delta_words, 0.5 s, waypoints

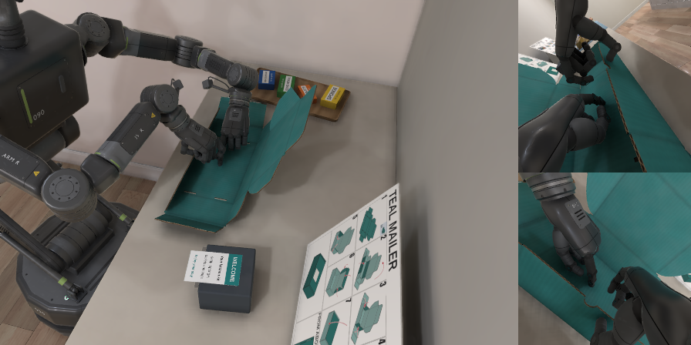R -126 825 868, -8 100 5, 99 9 -12, 27, tips 16 19 106, 16 78 108, 6 44 74, -10 40 66, -22 39 60. L -54 875 951, -2 99 -15, 15 15 98, 0, tips 32 -78 95, 29 -111 121, 5 -40 64, -10 -38 59, -22 -37 54. Base. Camera 1674, 3 71 70, 100 -4 0

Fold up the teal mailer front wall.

R right 25 down 15 near 7 tipaway 0 open 3t500497500i500500500m500500500r500500501l501500500 L left 2 down 8 away 1 tipaway 2t500500500i501511503m500500500r500500500l500500500
